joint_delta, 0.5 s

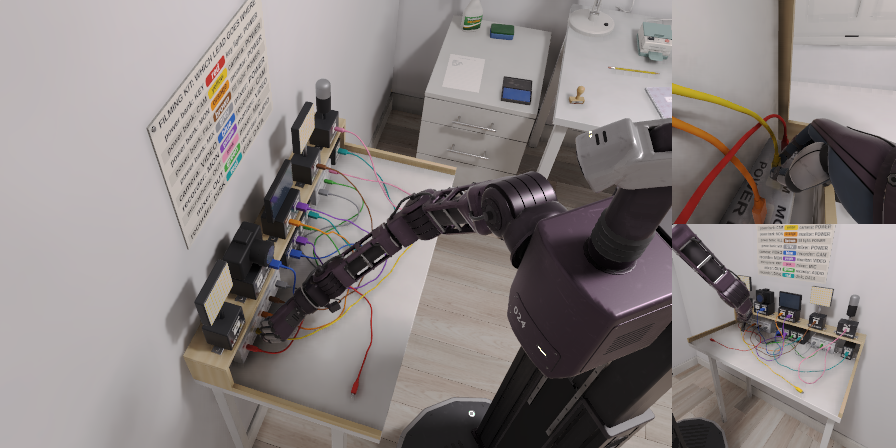R joints 1 43 -24 68 -9 6 -8, 475 -376 827, 64 -45 -63, 61 79 5, 0, tips 14 32 104, 13 50 105, 6 37 57, -8 35 51, -18 33 46. Torso joints 823. Base. Camera 556 296 2048, -22 -58 -78, -93 36 0

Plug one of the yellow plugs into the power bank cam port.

R526511470479502500511500t504533481i507467480m500501496r500501496l500501496
